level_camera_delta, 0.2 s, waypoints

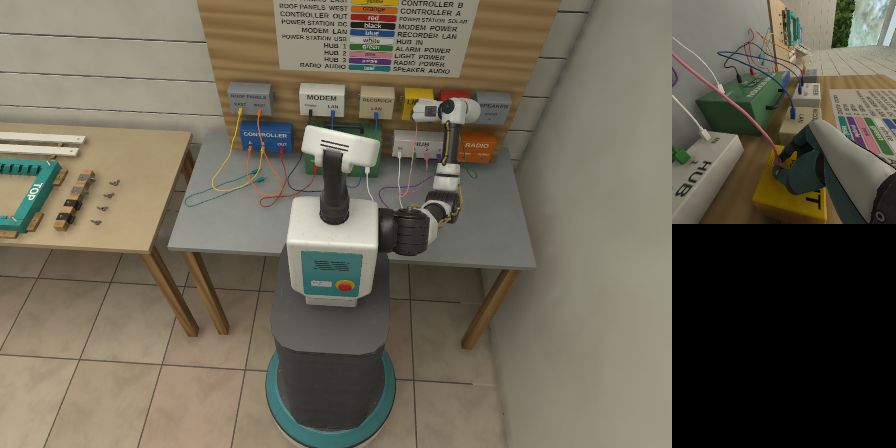R 303 1063 1281, -7 67 74, -100 -7 -2, 0, tips 17 37 124, 16 58 126, 7 45 63, -10 43 56, -22 41 51. Base. Camera 2168, 1 80 60, 100 -1 0

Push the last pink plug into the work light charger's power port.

R499501499501504501500t502530485i507467482m500499500r499500500l500500500 B500500500
